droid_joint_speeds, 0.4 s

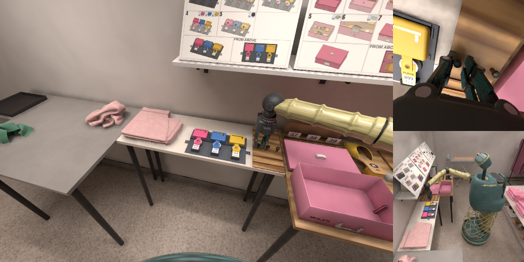R joints 92 53 82 101 90 84 -121, 759 -284 48, 0 0 -100, -19 -98 0, 24. Torso joints 599. Base. Camera 135 4 637, 76 5 -65, 6 -100 0

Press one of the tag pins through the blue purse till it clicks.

[0.00, 0.00, 0.00, 0.00, 0.00, 0.00, 0.02, 0.88, 0.000, 0.000, 0.000, 0.000]
